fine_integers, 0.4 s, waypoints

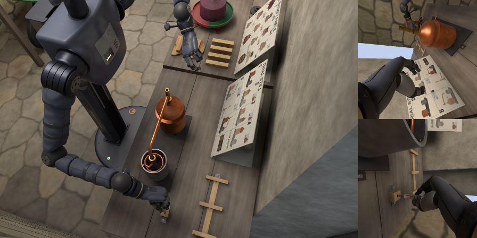R 491 -457 98, 40 -46 -79, 75 66 0, 1, tips 15 37 124, 15 61 125, 7 44 65, -10 41 57, -21 41 52. L 443 147 285, 59 2 -81, -3 100 0, 45, tips 15 -17 125, 24 -77 125, 6 -76 126, -10 -41 66, -21 -39 59. Base. Camera 680 -607 1217, -21 43 -88, 94 34 -6
49149,-45706,9838,10442,22919,-3522,63,1505,3684,12421,1544,6095,12531,669,4400,6495,-954,4146,5727,-2144,4051,5214,44318,14732,28509,-385,25136,109,4460,1508,-1694,12453,2354,-7661,12547,609,-7647,12558,-959,-4052,6583,-2126,-3884,5948,0,0,0

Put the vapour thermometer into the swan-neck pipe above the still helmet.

49565,-41699,15547,9405,23368,-2509,3,1531,4543,12143,1654,5247,12228,672,4501,6222,-1056,4231,5568,-2114,4068,5185,44366,14701,28544,-384,25136,109,4522,1513,-1632,12454,2351,-7671,12547,606,-7651,12555,-962,-4060,6485,-2058,-3896,5871,-40,-1,-6
